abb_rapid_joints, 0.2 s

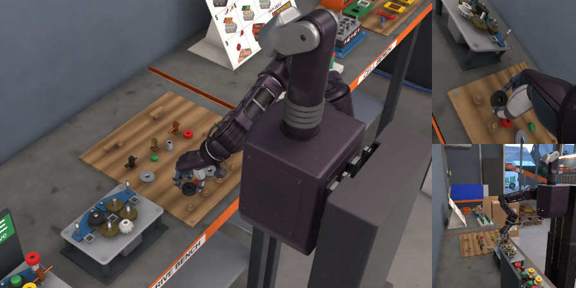R joints 70 52 -112 138 14 -66 83, 360 -93 929, 0 0 -100, 92 39 0, 20, tips 13 16 105, 14 60 105, 6 36 56, -8 34 51, -18 33 46. Torso joints 761. Base. Camera -275 717 1990, 42 -61 -67, -81 -59 3
MoveAbsJ [70.1,52.3,-112.1,137.5,14.4,-66.0,82.9], vmax, fine, tool0;
g_MoveTo 19.5;
Set_thumb [13.0,16.0,104.6];
Set_index [13.5,59.8,105.3];
Set_middle [5.7,36.4,56.3];
Set_ring [-7.9,33.7,50.9];
Set_little [-17.8,33.4,45.8];
Set_torso [760.7];
Set_base [0.0,0.0,0.0];

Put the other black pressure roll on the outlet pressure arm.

MoveAbsJ [79.3,54.0,-110.0,141.9,26.4,-65.1,75.9], vmax, fine, tool0;
g_MoveTo 5.1;
Set_thumb [13.8,29.3,102.3];
Set_index [14.3,48.1,102.1];
Set_middle [5.7,36.4,53.3];
Set_ring [-7.9,33.7,48.9];
Set_little [-17.8,34.4,43.8];
Set_torso [759.9];
